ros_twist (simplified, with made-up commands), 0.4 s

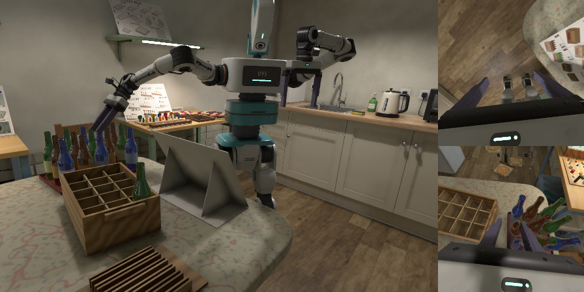R 189 -768 987, 33 -58 -75, -87 -49 0, 52. L 439 37 1129, 0 0 -100, 0 -100 0, 128. Base. Camera 1362 -559 1250, -92 27 -28, 27 96 4

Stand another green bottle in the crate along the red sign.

right_twist: {linear: {x: -0.210, y: -0.093, z: -0.003}, angular: {x: -0.09, y: -0.05, z: -0.42}}
right_gripper: {position: 0.052}
left_twist: {linear: {x: 0.000, y: 0.000, z: 0.000}, angular: {x: 0.00, y: 0.00, z: 0.00}}
left_gripper: {position: 0.128}
cmd_vel: {linear: {x: 0.000, y: 0.000}, angular: {z: 0.000}}
